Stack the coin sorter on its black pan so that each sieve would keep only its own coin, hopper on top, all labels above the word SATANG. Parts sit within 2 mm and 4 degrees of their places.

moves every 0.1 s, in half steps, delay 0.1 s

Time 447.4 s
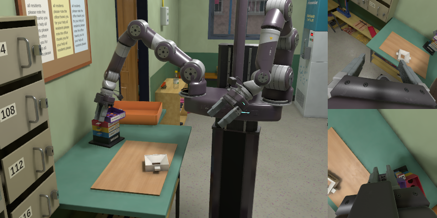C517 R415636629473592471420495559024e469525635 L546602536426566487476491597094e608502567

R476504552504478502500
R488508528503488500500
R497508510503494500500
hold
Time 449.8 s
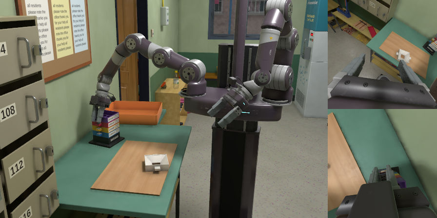C517 R409644642482590460410502544024e464541646 L546602536426566487476492597094e608502567

R502500499500500500523
hold
hold
hold
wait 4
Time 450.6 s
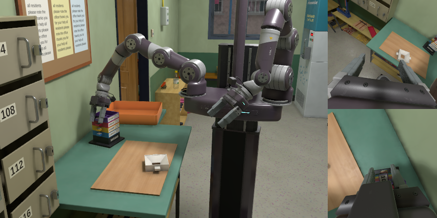C517 R409644642482590460410502544047e464541646 L546602536426566487476492597094e608502567

hold
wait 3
R502498496
hold
hold
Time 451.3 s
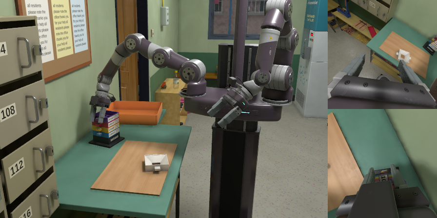C517 R409644641482590460410502544047e464541646 L546602536426566487476492597094e608502567

hold
R499484496
R499472488
R506468481500498500500
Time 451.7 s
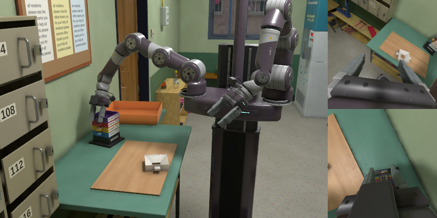C517 R409642641482590460411502545047e464540645 L546602536426566487476492597094e608502567

R518474470500496500500
R540486453500492500500
R562498435500488500500
R581508421500484500500
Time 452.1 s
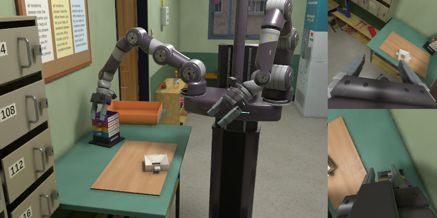C517 R414639633483590459409502541047e466534642 L546602536426566487476492597094e608502567

R589514415500482500500
R592518413500482500500
R594520412500482500500
R594522412499482498500
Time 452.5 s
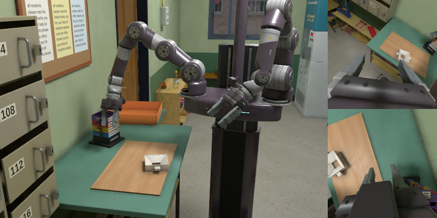C517 R432642615487590458405501530047e468526634 L546602536426566487476492597094e608502567

R595522413499482498500
R595522413499482498500
R595522413499482498500e491508440
R594524414499482498500e488516432
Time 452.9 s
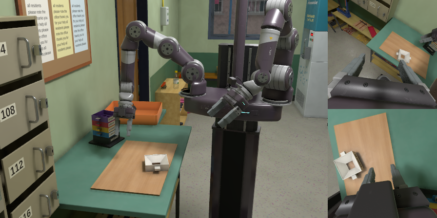C517 R451646597493590457402501518047e468525623 L546602536426566487476492597094e608502567

R594526414498482501500e489524421
R594528414498482501500e492532411
R592528416498482501500
R590530417497482500500
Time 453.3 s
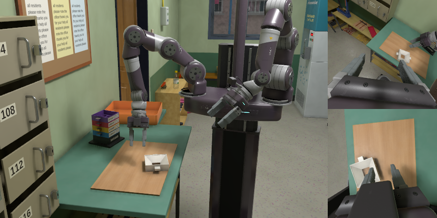C517 R470652579498590457400500505047e466529606 L546602536426566487476492597094e608502566

R588532421497482500500
R577530432498486501500
R562528445500488500500
R540524463
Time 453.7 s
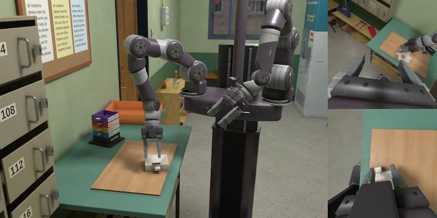C517 R487659564503590457400500494047e470538584 L546602536426566487475492597094e608502566

R523520481497496500500
R510510493
hold
hold
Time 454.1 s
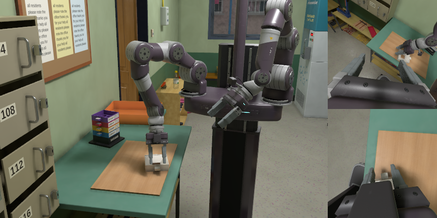C517 R491663560504590456400500491047e473543575 L546602536426566487476491597094e608502566

hold
R502506499
R501518502
R501530504
R499538506
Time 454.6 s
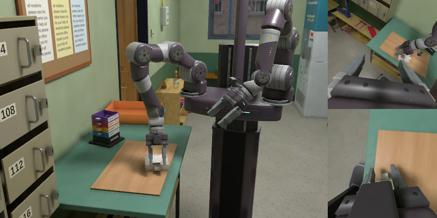C517 R491665560504590456400500491047e473545575 L546602536426566487476491597094e608502566

R499536506
R502530506
R501518504
R502510503
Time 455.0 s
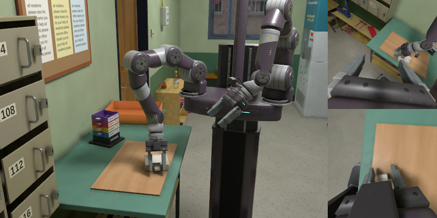C517 R491672561504590456400500491047e470554575 L546602536426566487476491597094e608502566

hold
hold
R501498502
R501498502500500500460
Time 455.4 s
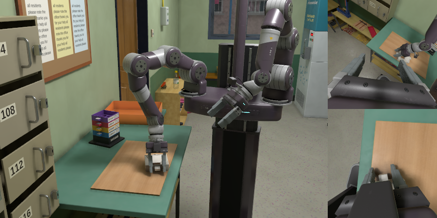C517 R491674561504590456400500491047e470556575 L546602536426566487476491597094e608502566

R501498502500500500460
R503498500500500500462
hold
R503494500
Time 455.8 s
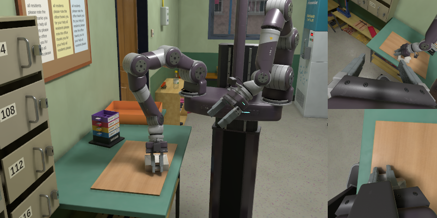C517 R491674561504590456400500491024e470555575 L546602536426566487476491597094e608502566

R501486502
R501472502
R501456502
R504452502
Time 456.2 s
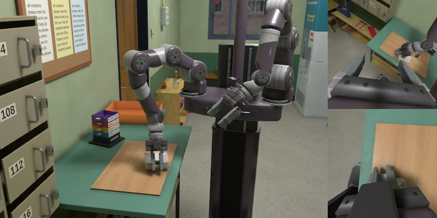C517 R491670562504590456400500491024e470553575 L546602536426566487476491597094e608502566

R504458502
R503472500
R500486500
hold
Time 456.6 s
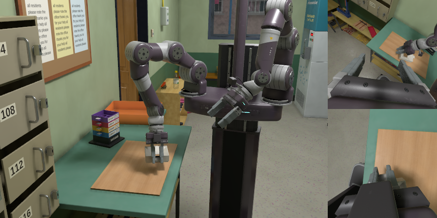C517 R491663562504590456400500491024e473544577 L546602536426566487476491597094e608502566

hold
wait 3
R502498503
hold
R504498502
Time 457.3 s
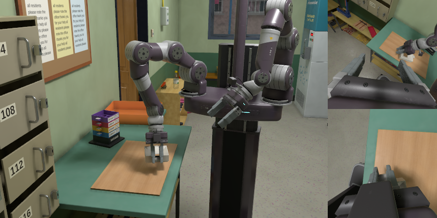C517 R491663562504590456400500491024e472543577 L546602536426566487476491597094e608502566

hold
hold
R494488502500506500500
R481476504501514502500
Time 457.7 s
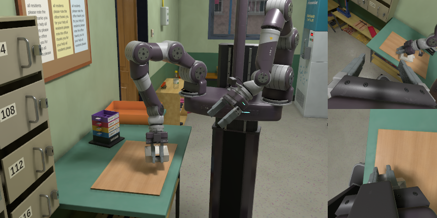C517 R491663562504590456400500491024e473543577 L546602536426566487476491597094e608502566

R457466512501528502500
R433462517501544502500
R417464526501554502500
R408464533501560502500
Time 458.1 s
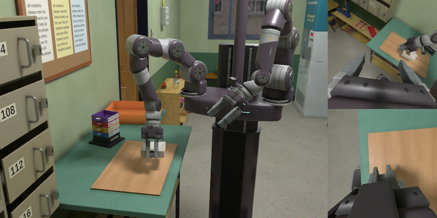C517 R482657564495590456401500511024e473536582 L546602536426566487476491597094e608502566

R409468542503564500500
R408470547503566500500
R411470555504564502500
R414472562504564502500
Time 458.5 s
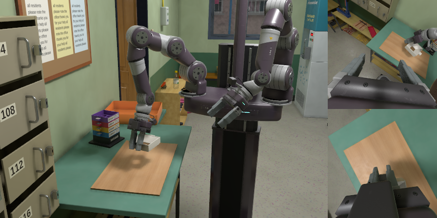C517 R463650572477590464415500553024e472528591 L546602536426566487476491597094e608502566

R422474569503566500500
R425474574503566500500
R431474578503564500500
R436476582503564500500
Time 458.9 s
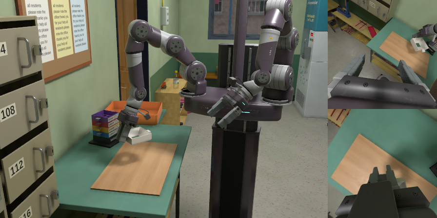C517 R446645586463591479448499586024e473523600 L546602536426566487476491597094e608502566

R444476586504564499500
R450476588504564499500
R454476590503566500500
R462480590502564499500
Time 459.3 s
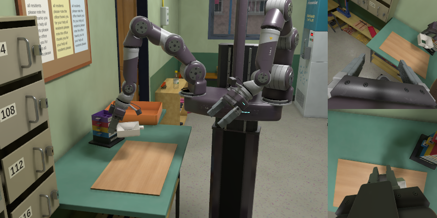C517 R433640604459591499492498600024e474519607 L546602536426566487476491597094e608502566

R468480592502564499500
R471480593502564499500
R477480594502564499500
R484482591502564499500
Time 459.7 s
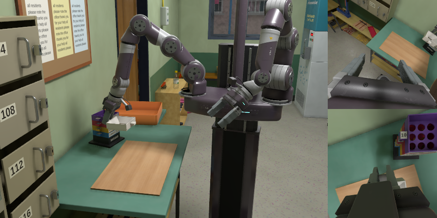C517 R425636624464591518538497593024e473518614 L546602536426566487476491597094e608502566

R492482590502564499500
R496482590502564499500
R500484584502564499500
R505484581499564498500
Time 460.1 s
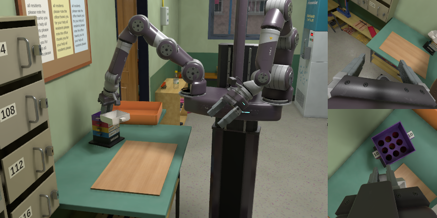C517 R423633643477592533576496565024e471519621 L546602536426566487476491597094e608502566

R509484580499564498500
R509486577499562498500
R513488572500562497500
R515488568499562498500
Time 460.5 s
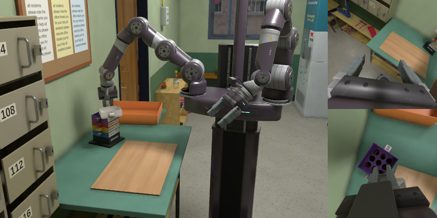C517 R424630659495592538597495524024e470522628 L546602536426566487476491597094e608502566

R516490565499564498500
R516492560499560498500
R514496549500552500500
R510502537500542500500
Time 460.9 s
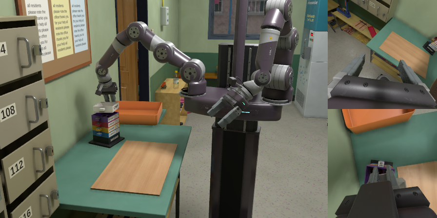C517 R427629673514592535597493479024e468527636 L546602536426566487476491597094e608502566

R508506524500530500500
R507508512500516500500
R504506505500506500500
hold
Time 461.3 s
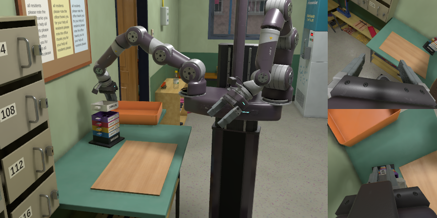C517 R429630679522592531590493457024e467532641 L546602536426566487476492597094e608502566

hold
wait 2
R502496499498500501500
hold
R502496496
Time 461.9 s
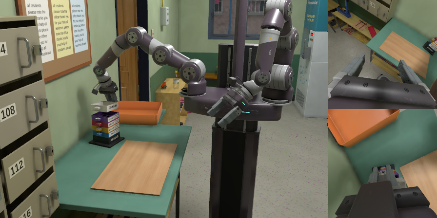C517 R428631679522592531590493456024e466533641 L546602536426566487476492597094e608502566

hold
hold
hold
R503504500499502498500
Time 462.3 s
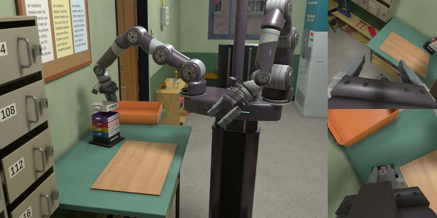C517 R428630679522593531590493456024e467532641 L546602536426566487476492597094e608502566

R503512500
R504516499
R503516500
R503514500
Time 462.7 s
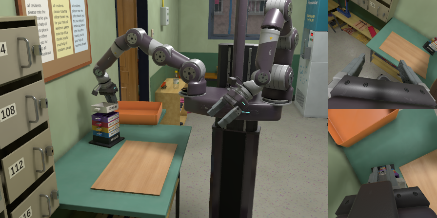C517 R429633679523592530589492455024e466534642 L546602536426566487476492597094e608502566

R502512499
R500508503
R499504506
R501500504504500502500
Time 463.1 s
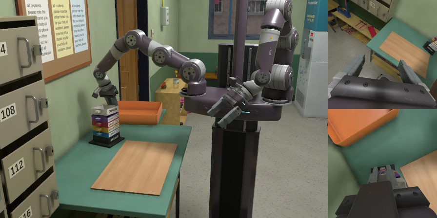C517 R429636679523592530589492455024e465537642 L546602536426566487476492597094e608502566

R500500500511500505500
R502498496512500503500
R502498493510500503500
R504500495
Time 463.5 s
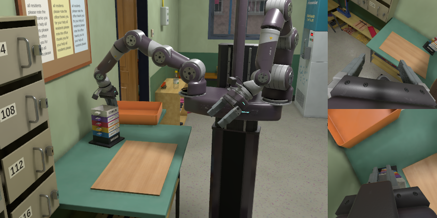C517 R428637680522591536589496455024e464536641 L546602536426566487476492597094e608502566

R500500497503500500500
R502500499501500502500
hold
hold
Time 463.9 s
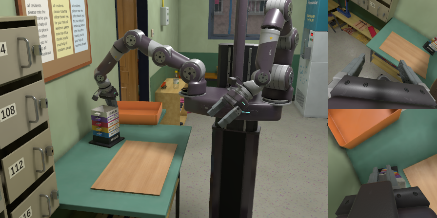C517 R428637679521590538589499455024e464536640 L546602536426566487476492597094e608502566

hold
hold
R504498499
hold
R503500500
R503500500
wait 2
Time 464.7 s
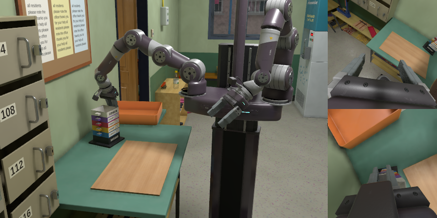C517 R429637679521590538589499455024e464536640 L546602536426566487476492597094e608502566

R503500500502500499523
hold
hold
hold
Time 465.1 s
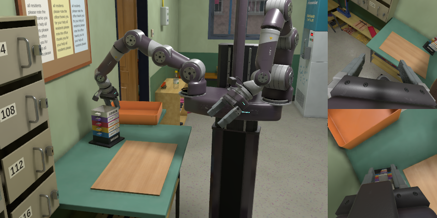C517 R429637680521590538589498455047e464536640 L546602536426566487476492597094e608502566

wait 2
R502484503
R508470507
R516458505
R528450497500500500540
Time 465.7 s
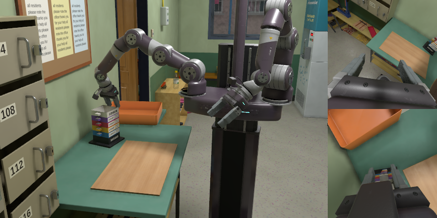C517 R429634680521590539589498455047e465534640 L546602536426566487476492597094e608502566

R552448477500500500540
R580454457500500500535
R596462442
R603470435
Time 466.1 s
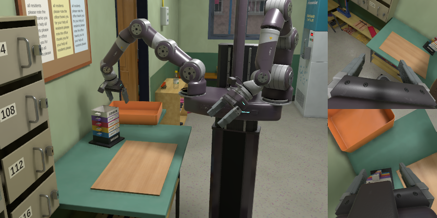C517 R439624676520590539589499455094e473521637 L546602536426566487476492597094e608502566

R605476431
R600480434
R589486442
R575490450498502497500
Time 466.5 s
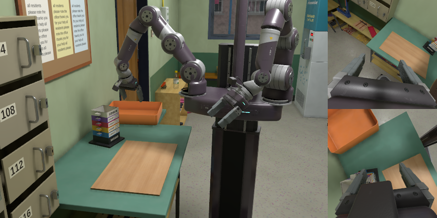C517 R460619663520590540590500456094e485508629 L546602536426566487476492597094e608502566

R552494467
R533496478
R517498490
hold
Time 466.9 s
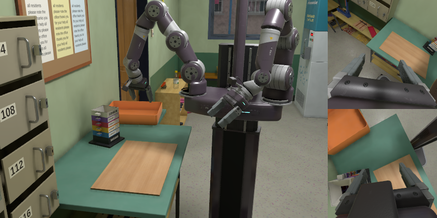C517 R471617655521590539589499455094e491503625 L546602536426566487476492597094e608502566

hold
hold
R502498499
hold
